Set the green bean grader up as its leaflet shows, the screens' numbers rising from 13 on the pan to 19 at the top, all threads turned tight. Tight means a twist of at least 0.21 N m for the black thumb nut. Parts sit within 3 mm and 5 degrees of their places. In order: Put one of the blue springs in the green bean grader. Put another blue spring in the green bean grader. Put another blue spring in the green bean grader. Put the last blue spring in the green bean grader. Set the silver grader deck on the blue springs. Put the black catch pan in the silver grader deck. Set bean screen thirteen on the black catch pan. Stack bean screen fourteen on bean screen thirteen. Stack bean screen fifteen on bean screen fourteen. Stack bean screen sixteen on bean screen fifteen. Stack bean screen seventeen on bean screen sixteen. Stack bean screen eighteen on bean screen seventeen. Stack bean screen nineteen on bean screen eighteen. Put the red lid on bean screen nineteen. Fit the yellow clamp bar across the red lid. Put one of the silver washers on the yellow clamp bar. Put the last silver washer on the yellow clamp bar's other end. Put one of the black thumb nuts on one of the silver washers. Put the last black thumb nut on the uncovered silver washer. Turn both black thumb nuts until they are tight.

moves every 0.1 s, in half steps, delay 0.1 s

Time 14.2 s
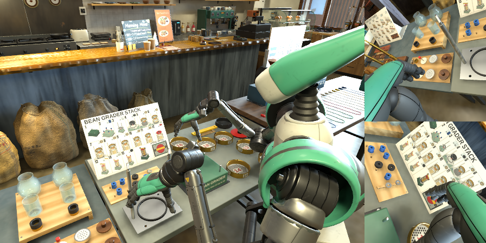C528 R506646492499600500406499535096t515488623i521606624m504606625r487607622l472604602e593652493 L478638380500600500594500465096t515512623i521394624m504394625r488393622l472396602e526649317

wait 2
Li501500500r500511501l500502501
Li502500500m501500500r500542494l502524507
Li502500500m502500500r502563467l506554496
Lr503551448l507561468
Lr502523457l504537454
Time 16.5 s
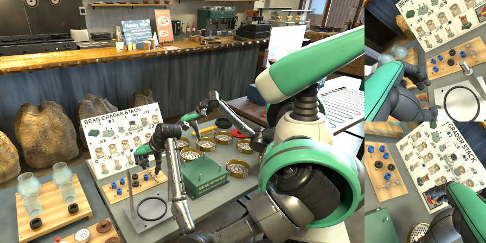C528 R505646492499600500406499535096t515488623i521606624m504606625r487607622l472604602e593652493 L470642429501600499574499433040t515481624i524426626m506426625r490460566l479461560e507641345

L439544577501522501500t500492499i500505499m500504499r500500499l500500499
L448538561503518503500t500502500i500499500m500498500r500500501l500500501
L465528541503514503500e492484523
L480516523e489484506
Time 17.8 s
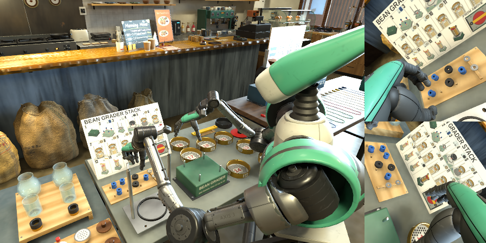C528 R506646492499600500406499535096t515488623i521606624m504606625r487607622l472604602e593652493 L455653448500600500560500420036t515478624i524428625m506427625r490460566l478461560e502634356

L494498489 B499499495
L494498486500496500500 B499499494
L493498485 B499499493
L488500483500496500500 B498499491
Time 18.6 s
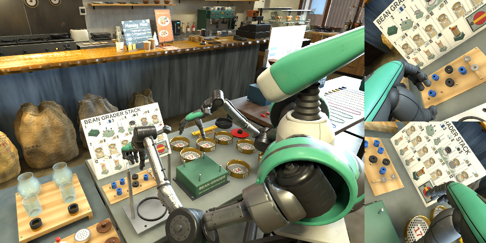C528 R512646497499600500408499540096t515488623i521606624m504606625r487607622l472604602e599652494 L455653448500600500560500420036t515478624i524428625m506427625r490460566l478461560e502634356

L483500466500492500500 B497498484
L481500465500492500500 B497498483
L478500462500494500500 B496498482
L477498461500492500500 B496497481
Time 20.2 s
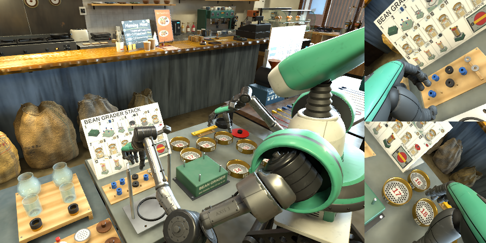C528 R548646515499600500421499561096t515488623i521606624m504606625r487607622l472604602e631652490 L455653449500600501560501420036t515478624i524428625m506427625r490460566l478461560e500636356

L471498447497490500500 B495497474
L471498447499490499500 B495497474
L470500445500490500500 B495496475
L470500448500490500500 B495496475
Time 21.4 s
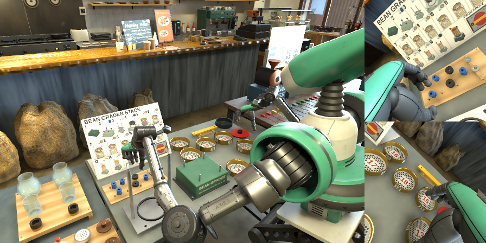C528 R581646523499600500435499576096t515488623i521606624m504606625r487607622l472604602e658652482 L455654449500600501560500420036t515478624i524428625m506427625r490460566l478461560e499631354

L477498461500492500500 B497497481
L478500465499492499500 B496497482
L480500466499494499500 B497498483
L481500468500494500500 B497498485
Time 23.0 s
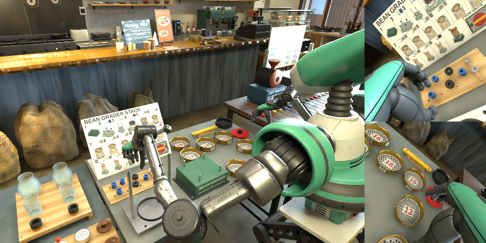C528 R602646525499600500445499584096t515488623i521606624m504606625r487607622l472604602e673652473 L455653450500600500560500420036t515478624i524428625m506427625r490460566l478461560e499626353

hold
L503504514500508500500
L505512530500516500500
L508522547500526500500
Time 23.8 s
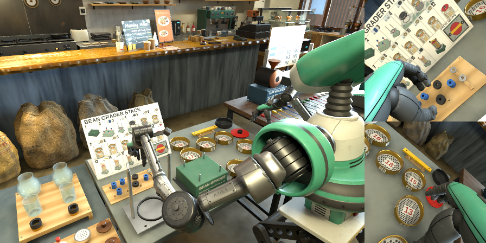C528 R602646525499600500445499584096t515488623i521606624m504606625r487607622l472604602e673652474 L458661464500600500534500406036t515479624i524428625m506427625r490460566l478461560e499630365

L509548559500540500500
L505554555500540500500
L502558549501540501500
L495558534501540501500
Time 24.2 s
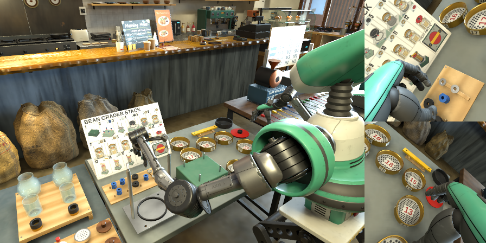C528 R602646525499600500445499584096t515488623i521606624m504606625r487607622l472604602e673652474 L459671476500600499506499400036t515479624i524428625m506427625r490460566l478461560e500633379

L487554519501536501500
L486542503500528500500
L489526494500518500500
L490512493501510501500
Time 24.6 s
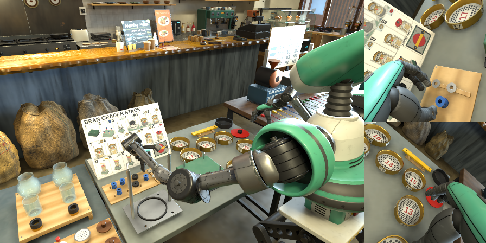C528 R602646525499600500445499584096t515488623i521606624m504606625r487607622l472604602e673652474 L457681480501600500483500402036t515479624i524428625m506427625r490460566l478461560e501632391

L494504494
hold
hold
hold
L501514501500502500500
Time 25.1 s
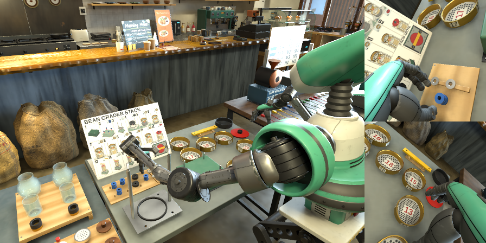C528 R602646525499600500445499584096t515488623i521606624m504606625r487607622l472604602e673652473 L456682479500600500480500402036t515479624i524428625m506427625r490460566l478461560e502631392

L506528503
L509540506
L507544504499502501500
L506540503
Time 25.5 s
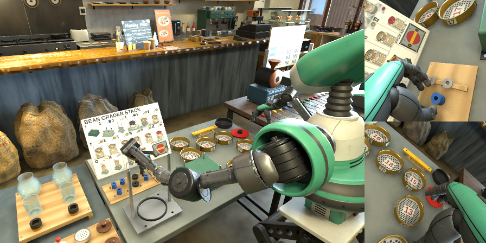C528 R602646525499600500445499584096t515488623i521606624m504606625r487607622l472604602e673652474 L457687479500600500479500402036t515479624i524428625m506427625r490460566l478461560e503632394

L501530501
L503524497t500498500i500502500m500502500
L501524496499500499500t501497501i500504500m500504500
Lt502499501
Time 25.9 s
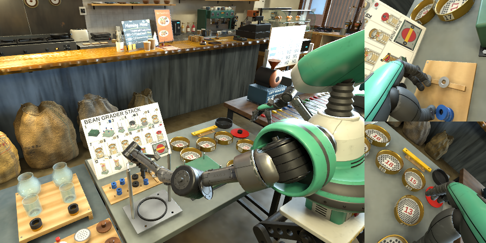C528 R602646524499600500445499584096t515488623i521606624m504606625r487607622l472604602e673652473 L457691480499600500478500402033t513476623i524428625m506428625r490460566l478461560e504632396

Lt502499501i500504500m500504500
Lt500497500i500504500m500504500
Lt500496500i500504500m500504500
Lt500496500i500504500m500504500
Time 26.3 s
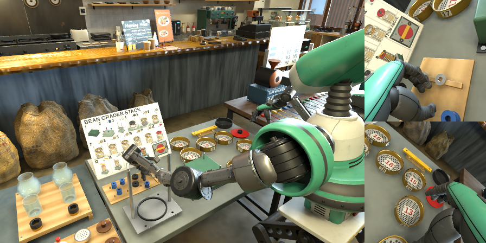C528 R601646525499600500445499584096t515488623i521606624m504606625r487607622l472604602e673652474 L457694480500600499478499402026t515474624i524433625m506433625r490460566l478461560e504633396

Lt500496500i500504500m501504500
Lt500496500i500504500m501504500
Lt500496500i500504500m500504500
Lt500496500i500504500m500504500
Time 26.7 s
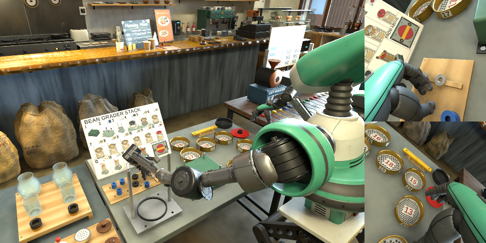C528 R602646525499600500445499584096t515488623i521606624m504606625r487607622l472604602e673652474 L457694480500600500478500402016t515469624i524438625m507438625r490460566l478461560e504633396

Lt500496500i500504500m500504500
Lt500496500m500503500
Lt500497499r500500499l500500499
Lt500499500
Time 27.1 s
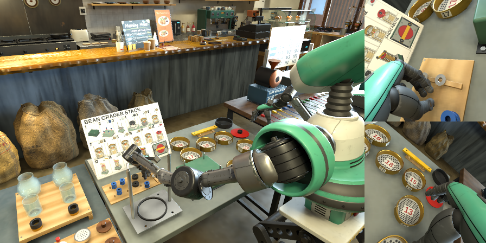C528 R602646525499600500445499584096t515488623i521606624m504606625r487607622l472604602e673652474 L457694480500600500478500402007t515464624i524443625m507442625r490460566l478461560e504633396

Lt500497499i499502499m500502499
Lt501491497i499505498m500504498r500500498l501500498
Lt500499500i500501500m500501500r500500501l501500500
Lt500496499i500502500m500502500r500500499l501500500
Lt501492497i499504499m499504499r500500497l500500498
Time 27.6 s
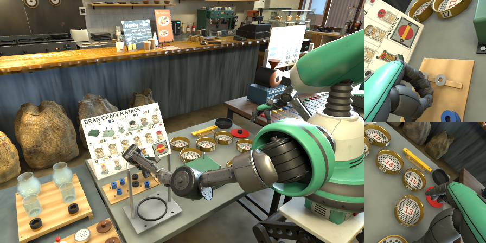C528 R602646525499600500445499584096t515488623i521606624m504606625r487607622l472604602e673652474 L457694480500600500478500402000t515459623i523446624m506445624r490460565l479461558e504633396

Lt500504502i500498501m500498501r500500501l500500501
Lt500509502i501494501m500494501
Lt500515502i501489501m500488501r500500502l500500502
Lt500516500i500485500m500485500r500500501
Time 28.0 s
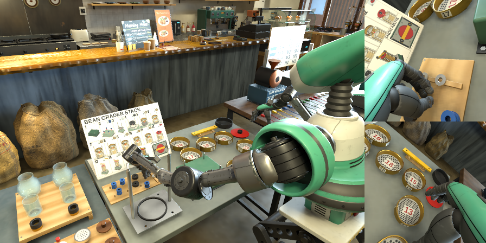C528 R602646525499600500445499584096t515488623i521606624m504606625r487607622l472604602e673652474 L457694480500600500478500402005t515463624i524443625m506443625r490460566l479461559e504633396

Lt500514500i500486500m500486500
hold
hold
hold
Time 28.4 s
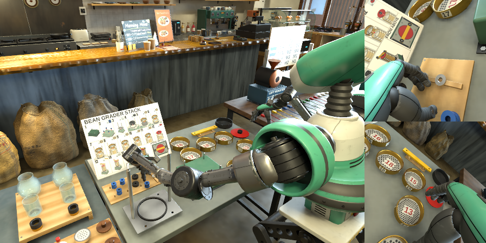C528 R602646525499600500445499584096t515488623i521606624m504606625r487607622l472604602e673652474 L457694480500600500478500402036t515478624i524428625m506427625r490460566l478461559e504633396

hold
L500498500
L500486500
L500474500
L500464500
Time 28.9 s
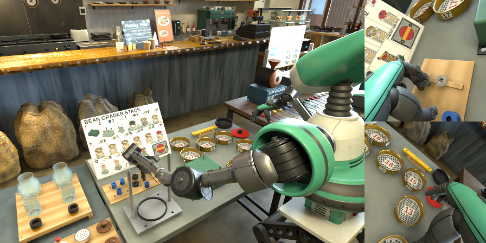C528 R602646525499600500445499584096t515488623i521606624m504606625r487607622l472604602e673652474 L457692480500600500478500402037t515479624i524427625m506427625r490460566l478461559e504633396

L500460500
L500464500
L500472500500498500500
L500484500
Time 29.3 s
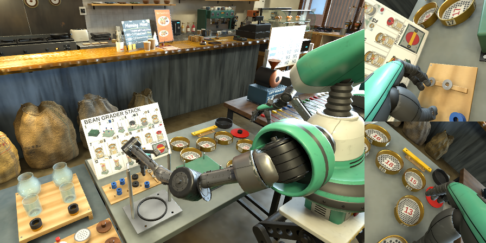C528 R602646525499600500445499584096t515488623i521606624m504606625r487607622l472604602e673652474 L457685480500600500478500402037t515479624i524427625m506427625r490460566l478461559e503632394

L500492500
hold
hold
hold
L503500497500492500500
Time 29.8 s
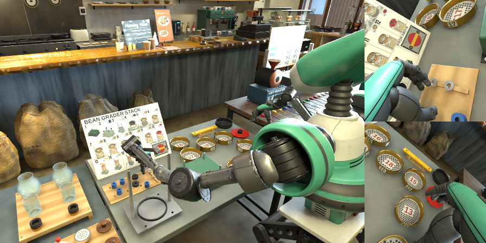C528 R602646525499600500445499584096t515488623i521606624m504606625r487607622l472604602e673652474 L457684480500600500479499402037t515479624i524427625m506427625r490460566l478461559e502632393

L507502493500484500500
L508504486500474500500
L508504480501468499500
L507502476501462499500
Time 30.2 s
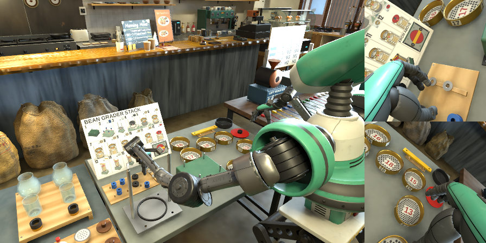C528 R602646525499600500445499584096t515488623i521606624m504606625r487607622l472604602e673652474 L458684478500600499490499401037t515479624i524427625m506427625r490460566l478461559e502634388

L504500473500460500500
L502498469500462500500
L501498467500466500500
L501498467500474500500e499498455
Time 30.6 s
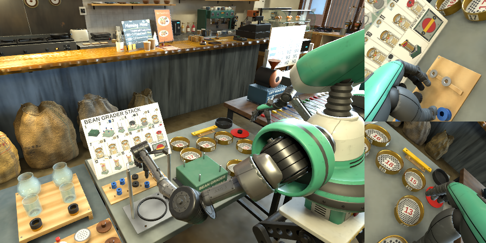C528 R602646525499600500445499584096t515488623i521606624m504606625r487607622l472604602e673652474 L459684473500600500517500401037t515479624i524427625m506427625r490460566l478461559e503638377

L500498472500482500500
L501498482
L501500490500496500500
hold
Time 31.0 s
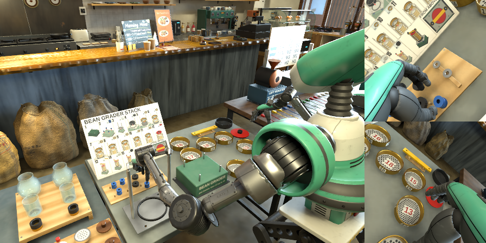C528 R602646525499600500445499584096t515488623i521606624m504606625r487607622l472604602e673652473 L460684467500600500531500405037t515479624i524427625m506427625r490460566l478461559e503638369

hold
hold
L503512500
L504524501
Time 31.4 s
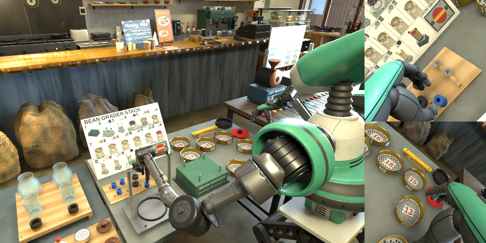C528 R602646525499600500445499584096t515488623i521606624m504606625r487607622l472604602e673652473 L460684467500600500531500405037t515479624i524427625m506427625r490460566l478461559e503638368

L506536500
L503538500
L503536500500502500500
L500528500
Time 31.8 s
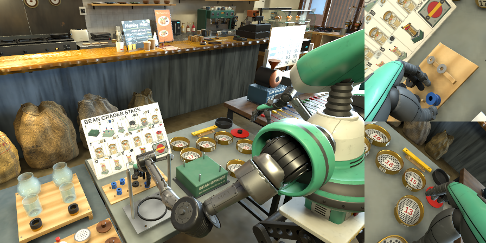C528 R602646525499600500445499584096t515488623i521606624m504606625r487607622l472604602e673652473 L460692467500600500531500405037t515479624i524427625m506427625r490460566l478461559e505640369

L500514500500500500500
hold
hold
Lt500497500i500503500m500502500
Lt500495500i500505500m500504500
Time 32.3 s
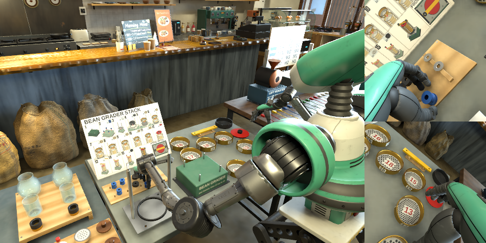C528 R602646525499600500445499584096t515488623i521606624m504606625r487607622l472604602e673652473 L460694467500600500531500405037t515479624i524427625m506427625r490460566l478461559e506641370

Lt500495500i500505500m500504500
Lt500496500i500505500m500504500
Lt500496500i500505500m500504500
Li500505500m500504500
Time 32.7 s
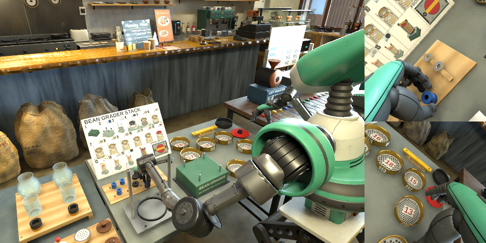C528 R602646525499600500445499584096t515488623i521606624m504606625r487607622l472604602e673652473 L460694467500600500531500405026t515473624i524433625m506432625r490460566l478461559e506641370

Lt500496500i500505500m500504500
Lt500496500i500505500m500504500
Li500505500m500504500
Lt499500500i500501500m501500500
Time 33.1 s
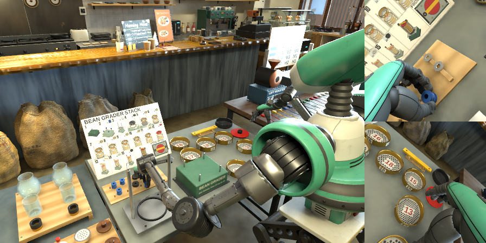C528 R602646525499600500445499584096t515488623i521606624m504606625r487607622l472604602e673652473 L460694467500600500531500405018t516470625i524439626m506436625r490460566l478461559e506641370

Lt500493498i499503499m500502499r500500499
Lt501486496i499505498m500505498r500500497l501500497
Lt502482494i498508497m499508497
Lt502484495r500500497
